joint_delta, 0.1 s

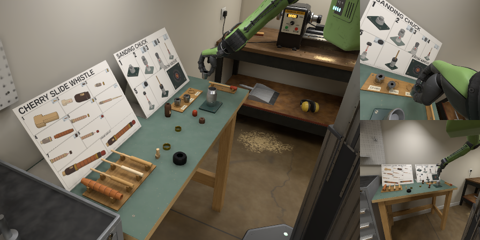R joints -42 66 106 -58 109, 298 -545 156, 7 -13 -99, 50 -85 15, 23, tips 15 28 124, 24 67 125, 6 65 125, -10 42 56. Torso joints 946. Base. Camera 687 692 741, -18 -82 -55, -98 20 2

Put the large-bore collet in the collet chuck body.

R379617566555546485t502520494i498489497m500490496r500500500 T497 B500500500
